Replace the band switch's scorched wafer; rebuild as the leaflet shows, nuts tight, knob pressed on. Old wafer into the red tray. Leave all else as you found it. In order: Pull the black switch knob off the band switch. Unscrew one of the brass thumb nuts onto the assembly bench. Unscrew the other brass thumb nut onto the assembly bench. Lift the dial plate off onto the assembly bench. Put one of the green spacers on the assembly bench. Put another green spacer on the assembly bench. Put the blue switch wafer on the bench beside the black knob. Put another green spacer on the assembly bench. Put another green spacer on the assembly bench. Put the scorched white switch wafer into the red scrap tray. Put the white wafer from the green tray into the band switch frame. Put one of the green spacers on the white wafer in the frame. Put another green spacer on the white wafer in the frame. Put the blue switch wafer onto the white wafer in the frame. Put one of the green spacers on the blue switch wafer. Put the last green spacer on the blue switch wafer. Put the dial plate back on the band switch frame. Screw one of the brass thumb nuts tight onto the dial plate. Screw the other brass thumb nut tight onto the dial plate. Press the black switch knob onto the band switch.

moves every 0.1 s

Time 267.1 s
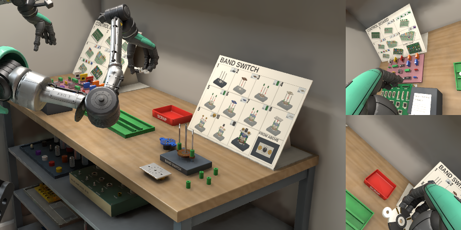C519 R474602663500600500573500569045t515515624i521576625m504575626r487569622l472571609e451611583 L380594714500600501468501405096t515512623i521394624m504394625r487393622l472396602e289567698

R509500518503509501500t501512499i500494499m500494498
R511500522503512501500
R511500522503512501500
R513500519504513501500e492420483
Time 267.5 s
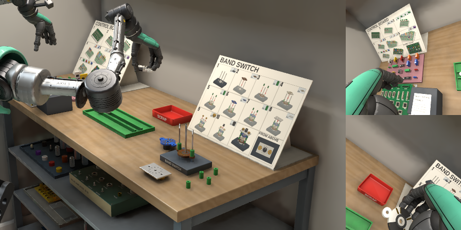C519 R477603670499600503581499559045t516515624i521575625m504575625r487569622l472571609e452592579 L380594714500600501468501405096t515512623i521394624m504394625r487393622l472396602e289567698

R514499518505513501500e490438499
R516502528505515502500e491449519
R522500538506521502500
R525501546507525502500
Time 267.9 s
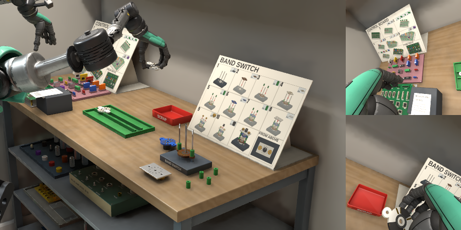C519 R485602682498599510593498537045t516515624i521575625m504575625r487569622l472571609e447566584 L380594714500600501468501405096t515512623i521394624m504394625r487393622l472396602e289567698

R526500551508527502500
R527503551509528502500
R525511548509529502500
R520523539508525501500
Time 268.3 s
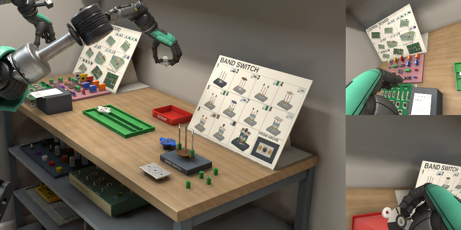C519 R496604703501598522600500498045t516515624i521575625m504575625r487569622l472571609e441557612 L380594714500600501468501405096t515512623i521394624m504394625r487393622l472396602e289567698

R513540526505514500500
R507551513
R503555504
R500549499
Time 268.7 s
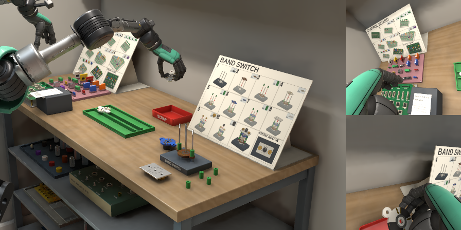C519 R500623711503597526599500486045t516515624i521575625m504575625r487569622l472571609e441564623 L380594714500600501468501405096t515512623i521394624m504394625r487393622l472396602e289567698

R499536499
R499522499
R499510499
hold
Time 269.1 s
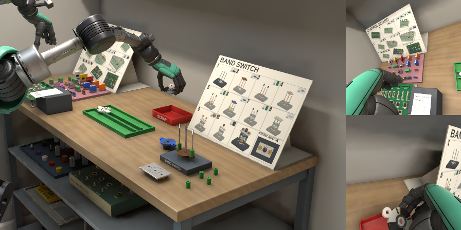C519 R500634711504597526599500487045t516515624i521575625m504575625r487569622l472571609e442567624 L380594714500600501468501405096t515512623i521394624m504394625r487393622l472396602e289567698

hold
R500508501
R501519503
R501530504
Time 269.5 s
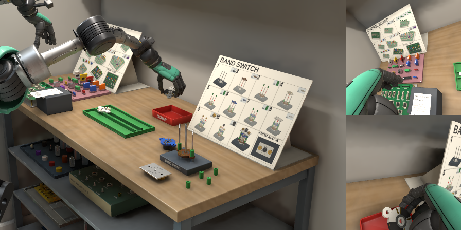C519 R500637711504597526599500486045t516515624i521575625m504575625r487569622l472571609e442569625 L380594714500600501468501405096t515512623i521394624m504394625r487393622l472396602e289567698

R500535504
R499536503
R500532501
R500525500
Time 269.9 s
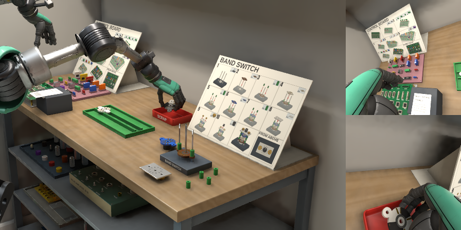C519 R500652713503597526599500487045t516515624i521575625m504575625r487569622l472571609e442575630 L380594714500600501468501405096t515512623i521394624m504394625r487393622l472396602e289567698

R500519499
R500511499
hold
hold
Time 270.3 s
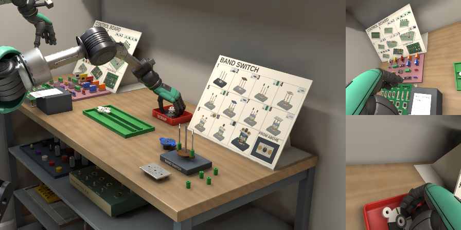C519 R500657713504597526599500487045t516515624i521575625m504575625r487569622l472571609e442577631 L380594714500600501468501405096t515512623i521394624m504394625r487393622l472396602e289567698

hold
R499500500
R499502500
R500503500
R500503500
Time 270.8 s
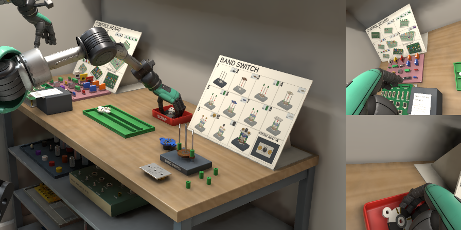C519 R500659713504597526599500487045t516515624i521575625m504575625r487569622l472571609e442578632 L380594714500600501468501405096t515512623i521394624m504394625r487393622l472396602e289567698

R500503500
R500503500
R500499500
hold
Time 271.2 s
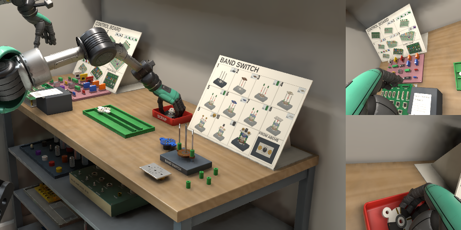C519 R500659713504597526599500487045t516515625i521575625m504575625r488568621l472571609e442578632 L380594714500600501468501405096t515512623i521394624m504394625r487393622l472396602e289567698

hold
hold
hold
hold
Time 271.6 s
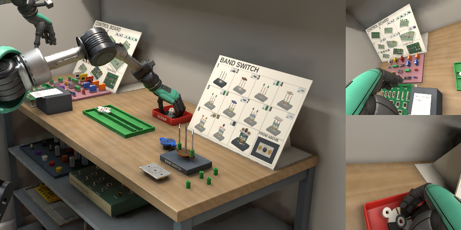C519 R500659713504597526599500487045t516515625i521575625m504575625r488568622l472571609e442578632 L380594714500600501468501405096t515512623i521394624m504394625r487393622l472396602e289567698

Rt500511498i499495499m500496499
Rt500504500i500498500m500499500
Rt500499500i500501500m500501500
Rm500501500r500502500l500502500
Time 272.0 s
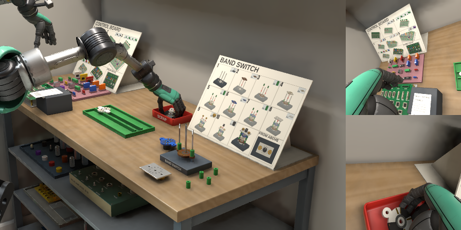C519 R500659713504597526599500487048t516514625i521576625m504576625r488568622l472571609e442578632 L380594714500600501468501405096t515512623i521394624m504394625r487393622l472396602e289567698

Rt500498500i500502500m500502500r500503500l500503500
Rt500498500i500502500m500502500r500503500l500504500
Rt500497500i500503500m500503500r500503500
Rt500498500i500502500m500502500
R499498500t500500499m500502500r500504500l500504500
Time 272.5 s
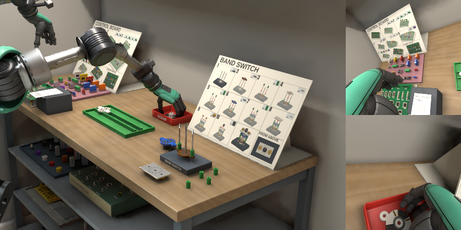C519 R500659713504597526599500487053t515511625i521579625m504579625r487572622l472575610e442578632 L380594714500600501468501405096t515512623i521394624m504394625r487393622l472396602e289567698

R499492500t500502500r500508500l500508500
R500483500
R500475500
R500470500500499500500t499499500i500503500m500502500r500504500l500503500
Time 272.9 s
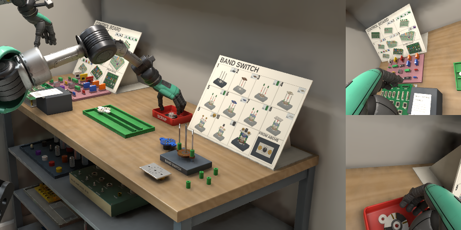C519 R500653713504596526599500487052t516513624i521580625m504580625r487580622l472582610e442575630 L380594714500600501468501405096t515512623i521394624m504394625r487393622l472396602e289567698

R500465500499497501500t499496500i500506500m500505500r500506500l501503500
R498461500498494501500l501503500
R485464502496490500500l500503500
R469472504495486499500
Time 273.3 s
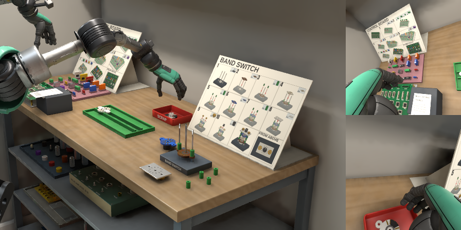C519 R498638713501597523600500495061t515509624i521585625m504585625r487586622l473586610e442569625 L380594714500600501468501405096t515512623i521394624m504394625r487393622l472396602e289567698

R457484505495484499500
R451493505495484499500
R448499505495484499500
R448500506495484499500e500496495
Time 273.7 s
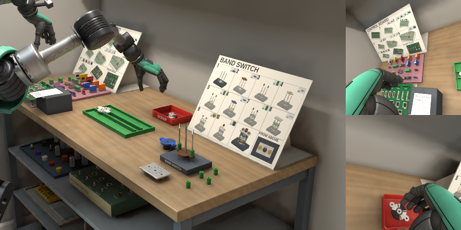C519 R478634715499599516598498518061t515509624i521585625m504585625r487586622l472587610e441562621 L380594714500600501468501405096t515512623i521394624m504394625r487393622l472396602e289567698

R448499506495484499500e499496497
R448499505495484499500e497495500
R447498505495484499500e498498502
R447500505495484499500e499501504
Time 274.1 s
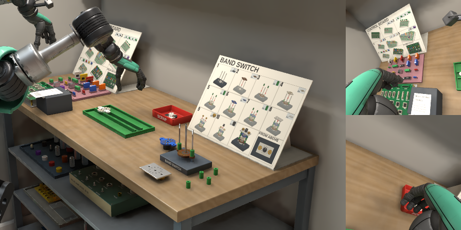C519 R456634717499600508592498540061t515509624i521585625m504585625r487586622l472587610e441561621 L380594714500600501468501405096t515512623i521394624m504394625r487393622l472396602e289567698

R449502506495484499500e498502508
R450507505495484499500e498505511
R459518504495487499500e498507512
R471528502497492500500
